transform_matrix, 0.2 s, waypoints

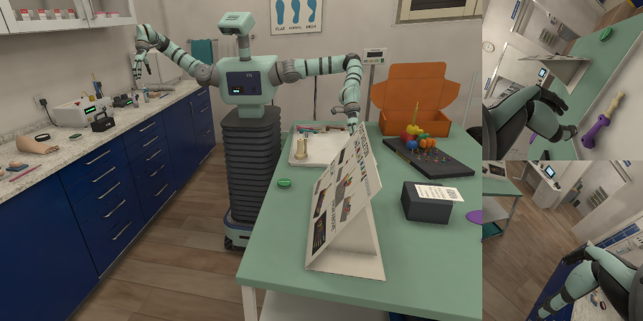R 392 -401 396, 0 0 -100, 100 0 0, 81, tips 13 -10 103, 18 89 104, 3 90 105. L 419 551 109, 22 21 -95, -97 2 -22, 29, tips 12 -18 104, 18 -60 105, 4 -60 106. Base. Camera 1633 438 600, -86 -27 -44, -27 96 -8
right matrix: 0.001 1.000 -0.001 0.392 1.000 -0.001 0.003 -0.401 0.003 -0.001 -1.000 0.396; gripper: 0.081; thumb: 0.013 -0.010 0.103; index: 0.018 0.089 0.104; middle: 0.003 0.090 0.105
left matrix: 0.032 -0.975 0.221 0.419 -0.976 0.017 0.215 0.551 -0.213 -0.222 -0.951 0.109; gripper: 0.029; thumb: 0.012 -0.018 0.104; index: 0.018 -0.060 0.105; middle: 0.004 -0.060 0.106
base: 0.000 0.000 0.000

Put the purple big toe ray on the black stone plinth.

right matrix: 0.000 1.000 -0.001 0.392 1.000 0.000 0.001 -0.401 0.001 -0.001 -1.000 0.396
left matrix: 0.053 -0.979 0.197 0.415 -0.983 -0.017 0.182 0.547 -0.175 -0.204 -0.963 0.107; gripper: 0.028
